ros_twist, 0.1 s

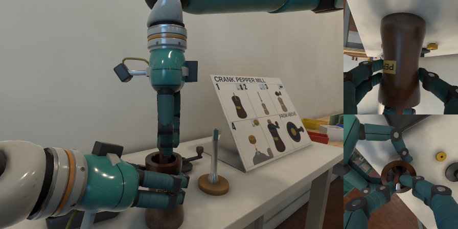R 377 -235 134, 0 -1 -100, 72 -70 1, 12, tips 0 -13 146, 12 6 145, -12 25 146. L 379 -223 76, 14 -90 -41, 99 16 -1, 47, tips 0 32 145, 12 -31 146, -12 -33 146. Base. Camera 177 -62 229, 73 -66 -17, -67 -74 0

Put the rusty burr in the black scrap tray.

right_twist: {linear: {x: -0.005, y: 0.001, z: 0.144}, angular: {x: 0.00, y: 0.00, z: 0.00}}
right_gripper: {position: 0.000}
right_thumb: {thumb_x: 0.000, thumb_y: 0.000, thumb_z: 0.000}
right_index: {index_x: 0.000, index_y: 0.000, index_z: 0.000}
right_middle: {middle_x: 0.000, middle_y: 0.000, middle_z: 0.000}
left_twist: {linear: {x: 0.000, y: 0.000, z: 0.000}, angular: {x: 0.00, y: 0.00, z: 0.00}}
left_gripper: {position: 0.031}
left_thumb: {thumb_x: 0.000, thumb_y: 0.000, thumb_z: 0.000}
left_index: {index_x: 0.000, index_y: 0.000, index_z: 0.000}
left_middle: {middle_x: 0.000, middle_y: 0.000, middle_z: 0.000}
cmd_vel: {linear: {x: 0.000, y: 0.000}, angular: {z: 0.00}}
